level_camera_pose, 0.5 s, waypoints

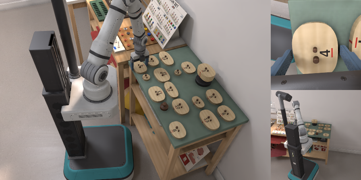R 43 1138 1197, 0 100 0, 90 0 44, 95. Base. Camera 1156, 1 76 65, 100 -1 0
R511785549500600500590500544095 B500500500

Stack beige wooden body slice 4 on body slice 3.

R511786549500600500590500544074
